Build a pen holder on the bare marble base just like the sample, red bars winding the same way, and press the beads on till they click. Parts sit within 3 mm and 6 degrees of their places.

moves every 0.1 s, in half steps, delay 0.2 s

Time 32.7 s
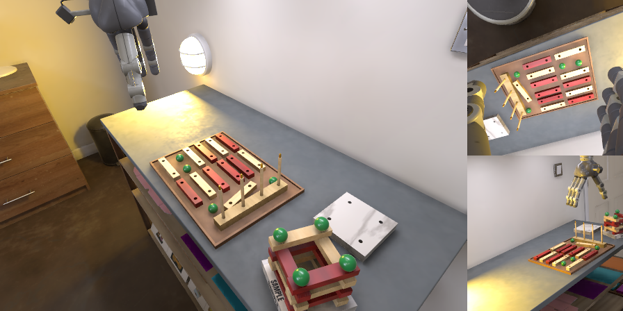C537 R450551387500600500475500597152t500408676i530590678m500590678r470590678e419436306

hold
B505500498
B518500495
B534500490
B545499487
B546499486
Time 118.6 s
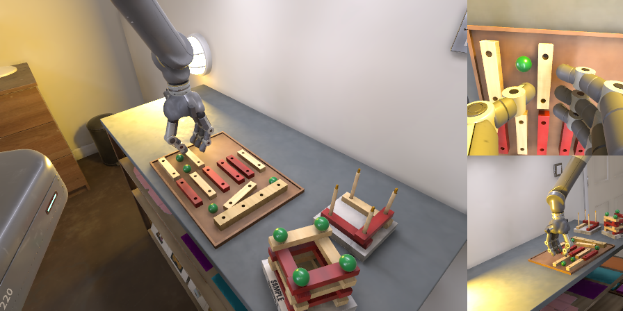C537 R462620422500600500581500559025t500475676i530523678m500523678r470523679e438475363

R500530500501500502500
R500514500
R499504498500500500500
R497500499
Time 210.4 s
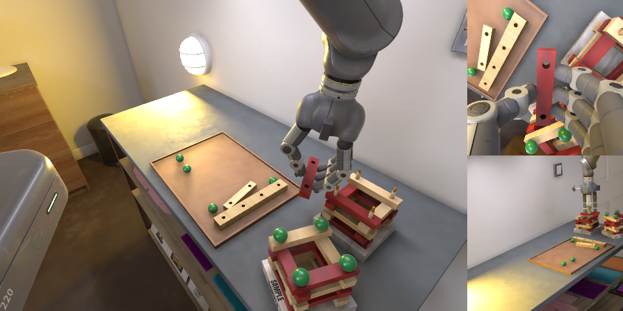C537 R543592354488599506589514456018t500478676i530519678m500519678r470519678e476463330

R602492460503538503500
R601498460503536503500
R599504461503536501500
R582512467503530501500
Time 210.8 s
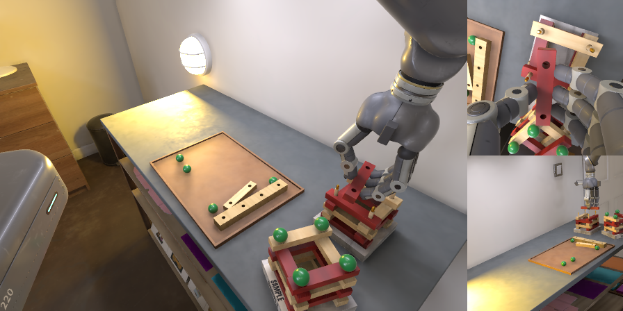C537 R566590345487599511573517433018t500478676i530519678m500519678r470519678e489474325

R552520479504522499500
R526520491504514499500
hold
R502500499
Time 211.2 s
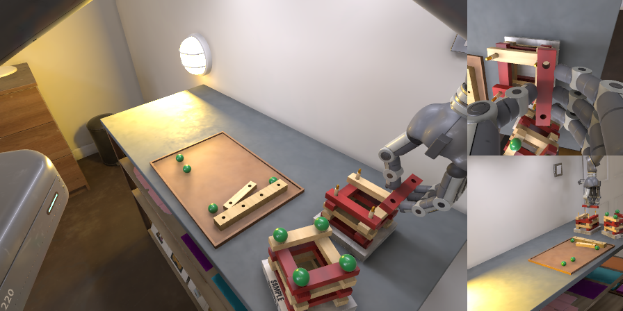C537 R579594340488598515559519422018t500478676i530519678m500519678r470519678e498484321

R500498500499500498500
hold
hold
R486500503
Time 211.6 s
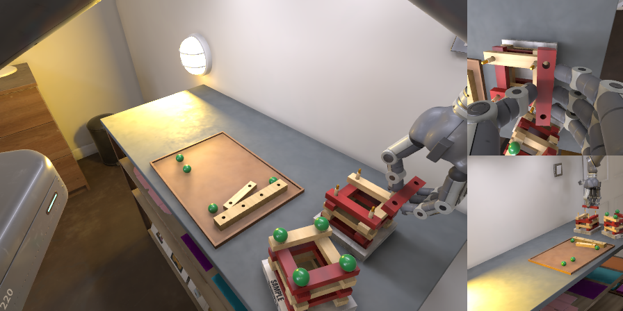C537 R579594340489598515559519422018t500478676i530519678m500519678r470519678e498484321

R474502505498498501500
R471502508
R477502508
R487502507e491496512
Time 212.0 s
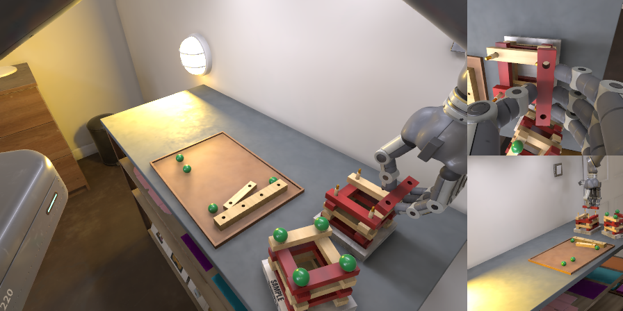C537 R575594341488598514560518422018t500478676i530519678m500519678r470519678e495481323

R493504505
R497508503
R500512500
R501512497
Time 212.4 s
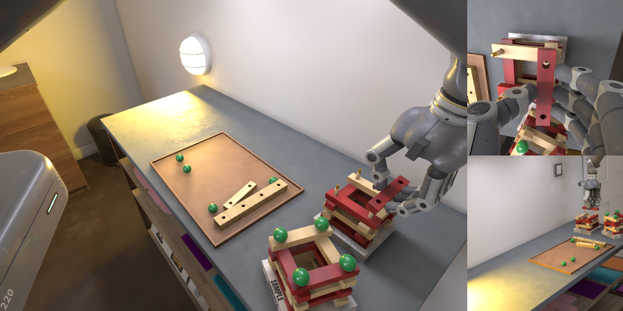C537 R573595342488598514560518422018t500478676i530519678m500519678r470519678e494481325

R502512495
R501512497
R500512500
R496510506488500491500
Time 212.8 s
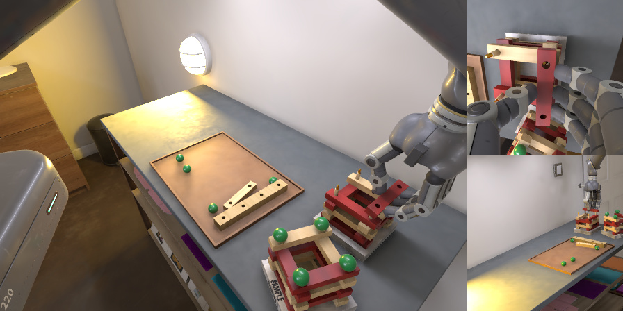C537 R573598342488598514560519422018t500478676i530519678m500519678r470519678e495483325

R493506509479500484500
R491500512485500488500
hold
hold
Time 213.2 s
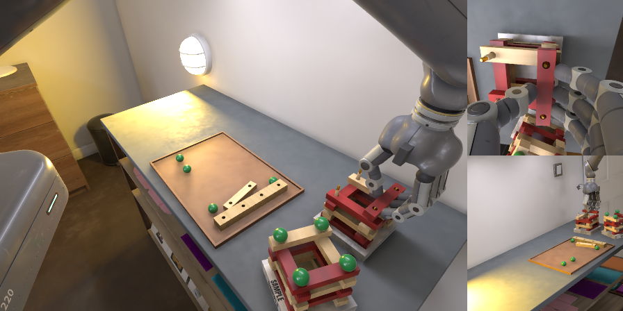C537 R572599343495600505561507421018t500478676i530519678m500519678r470519678e490481331

R501500497
hold
R498500501
hold
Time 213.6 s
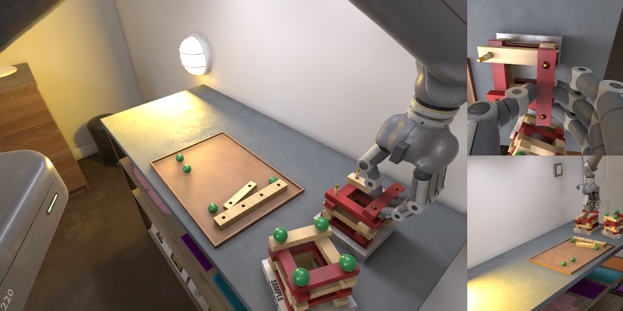C537 R572599343496600505561506421018t500478676i530519678m500519678r470519678e490481331

hold
R499510503494500494500
R497518503488500489500
R495514504491500493500
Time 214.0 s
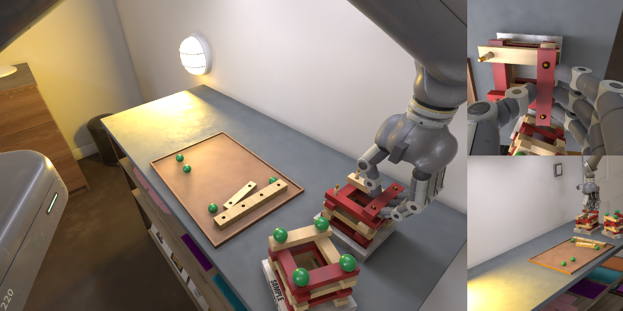C537 R572600343497600503561504421018t500478676i530519678m500519678r470519678e489481332

hold
R501500497499500498500
hold
hold
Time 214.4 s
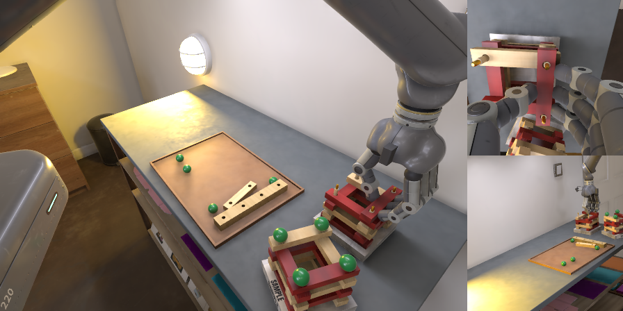C537 R572602343501600499561499421018t500478676i530519678m500519678r470519678e487481335

Rt500509497i500494498m500496499r500494498
Rt500503499i500498500m500499500r500498500
Rt500499500i500501500m500501500r500501500
Rt500498500i500502500m500502500r500502500
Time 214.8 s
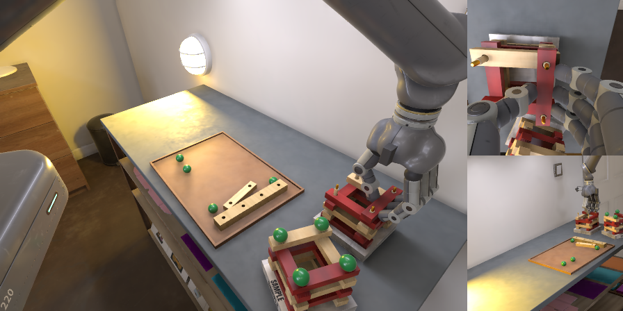C537 R572602343501600499561498421018t500478676i530519679m500519678r470519679e487481335

Rt500497500i500503500m500503500r500503500
hold
Rm500501500
Ri500502500r500502500
R500496500i500501499r500501499
R500482500
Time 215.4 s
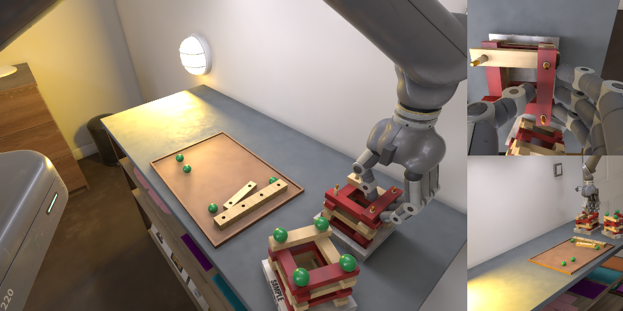C537 R572602343501600499561498421025t500475676i530523679m500522678r470523679e487481335

R498468501500498500500
R487460505500480500500m500501500
R474460511500460500500
R464470517500448500500
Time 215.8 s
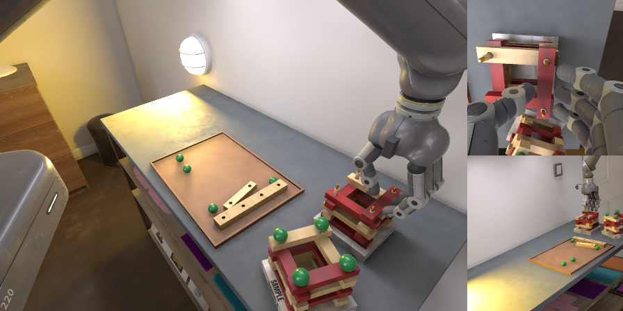C537 R571596344502600499566498425025t500475676i530523678m500523678r470523678e485477334

R455482522499442503500
R451490524499440503500
R449494524500440500500
R447498525500442500500
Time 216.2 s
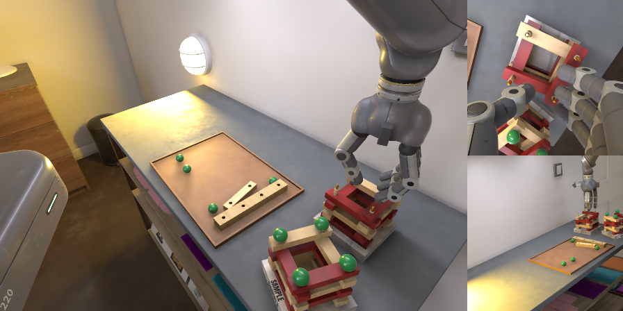C537 R562592348502600499591498459026t500475676i530523678m500523678r470523678e480468332

R447500525499442503500
R449502524499440503500
R451502524501440502500
R449504524501442502500
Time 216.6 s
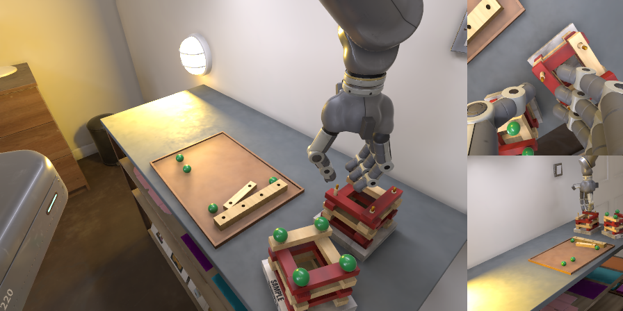C537 R550592354502600500600498504026t500475676i530523678m500523678r470523678e475462329

R449506524500442500500
R449506524500442500500
R449508522501442502500e487486498
R450508522499442503500e487490500
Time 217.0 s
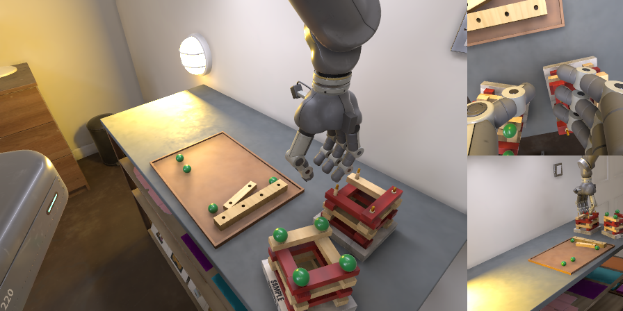C537 R539593359502600501588498548026t500475676i530523678m500523678r470523678e472457327

R449510524498442501500
R449512524500440500500
R451512524500440500500
R451514524500442500500
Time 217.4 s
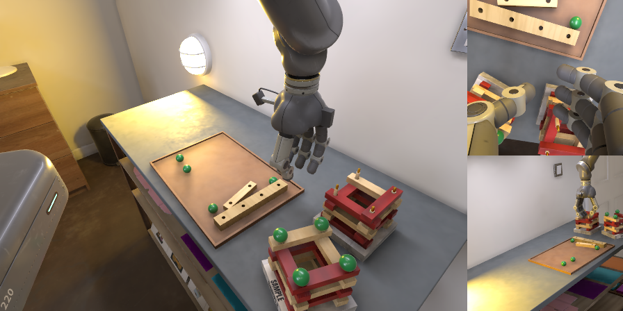C537 R528595364501600501558499582026t500475676i530523678m500523678r470523678e469455326

R451516524501442502500
R451516524501442502500
R452518521500442500500
R453520523500440500500
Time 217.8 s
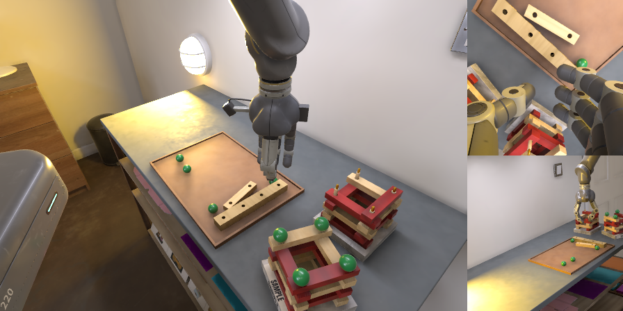C537 R517598370500600501516499599026t500475676i530523678m500523678r470523678e469454326

R451522524498440501500
R455526522500442500500
R456528520500442500500
R462534518500442500500
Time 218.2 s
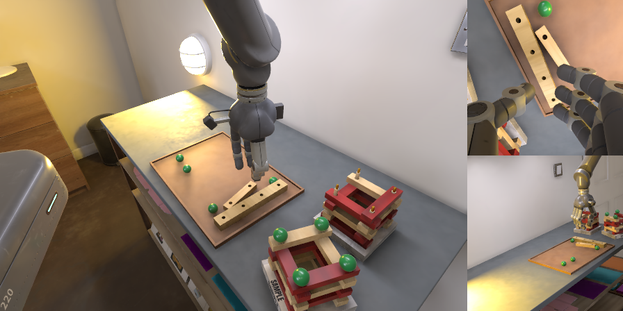C537 R506604375500600500470500595026t500475676i530523678m500523678r470523678e469456327

R465538516500442500500
R474540511500448500500
R485536505500458500500
R492520503500476500500
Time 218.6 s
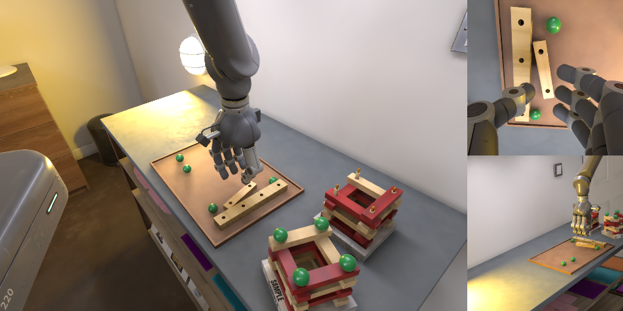C537 R499612378500600500432500574026t500475676i530523678m500523678r470523678e472460330

R498506501500492500500
hold
hold
hold
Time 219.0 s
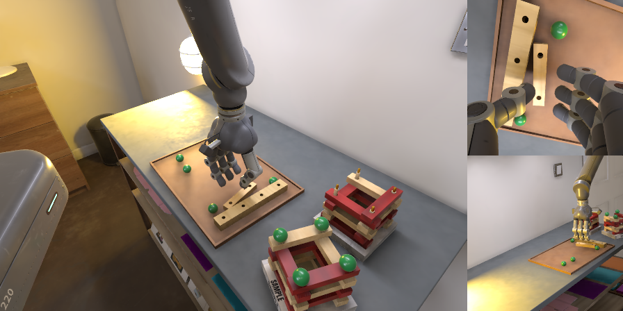C537 R498614379500600500425500566026t500475676i530523678m500523678r470523678e474462331

hold
R501500497
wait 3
R495510504496500495500
R492524507492500490500
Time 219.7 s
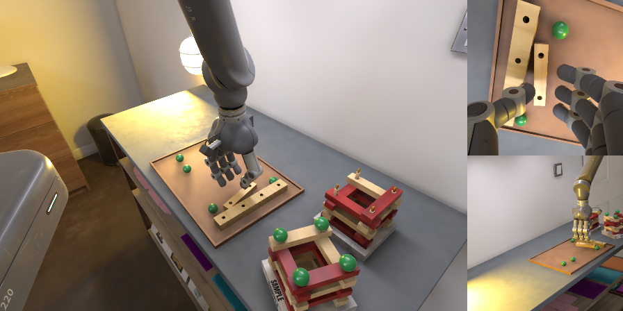C537 R498614378500600500425500566026t500475676i530523678m500523678r470523678e474462331

R491538510489500487500
R494544506486500486500
R497534503
R496520501
